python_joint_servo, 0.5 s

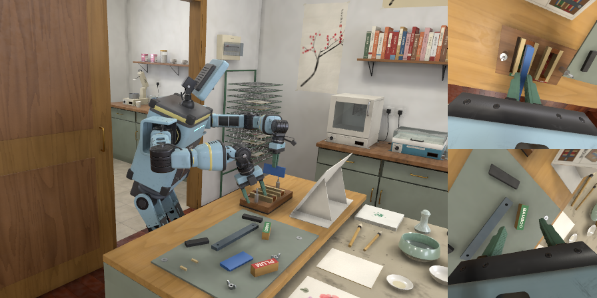R joints 107 70 -85 102 89 -71 -87, 528 -379 174, 33 20 -92, 81 45 38, 68. L joints 111 14 -85 71 94 -92 40, 557 44 190, -3 -9 -100, -30 -95 10, 11. Torso joints 464. Base. Camera 717 -1746 742, -23 94 -26, 97 25 4
right.servo_j([1.863, 1.230, -1.477, 1.784, 1.562, -1.233, -1.525])
right.gripper.move(0.068)
left.servo_j([1.937, 0.246, -1.477, 1.242, 1.644, -1.613, 0.694])
left.gripper.move(0.011)
torso.move(0.464)
base.move(0.000, 0.000, 0.000)

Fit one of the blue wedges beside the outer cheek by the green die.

right.servo_j([1.831, 1.251, -1.530, 1.495, 1.498, -1.360, -1.268])
left.servo_j([1.903, 0.235, -1.574, 1.232, 1.564, -1.560, 0.647])
left.gripper.move(0.007)
torso.move(0.462)
